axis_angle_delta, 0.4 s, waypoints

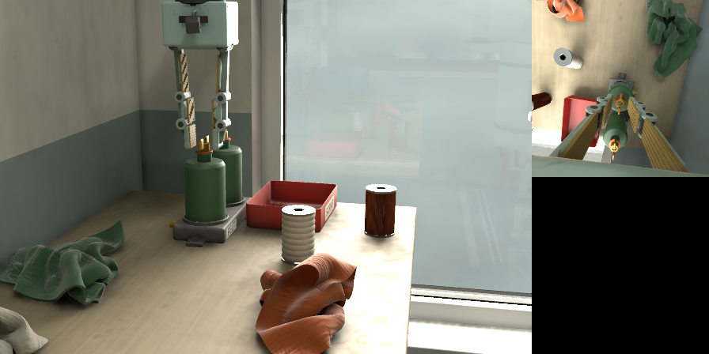R 313 776 194, -1 0 -100, 1 100 0, 40. Base. Camera -934 375 436, 95 22 -24, 22 -98 0

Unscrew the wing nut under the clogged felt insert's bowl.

position: 0.0 0.0 0.0; rotation: 0.97 -0.21 0.11 0.1; gripper: 0.0
base: 0.0 0.0 0.0
